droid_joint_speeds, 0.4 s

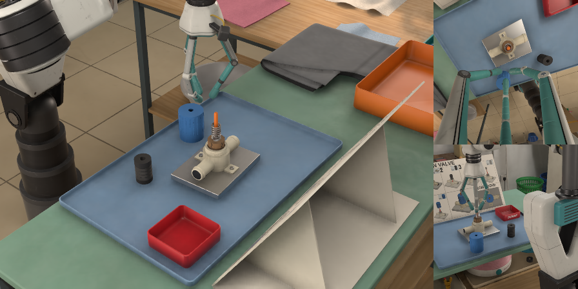R joints 116 19 -87 116 111 -90 -117, 456 63 158, 0 0 -100, -83 -56 0, 20, tips 0 -17 198, 14 8 198, -14 8 198. Torso joints 280. Camera 1081 -842 843, -44 67 -59, 84 54 -1

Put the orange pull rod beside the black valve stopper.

[-0.04, 0.09, -0.04, -0.17, -0.05, -0.05, -0.25, 0.89, 0.000, -0.017, 0.009, 0.023, 0.015, 0.010, -0.022, 0.012, 0.010, 0.000]
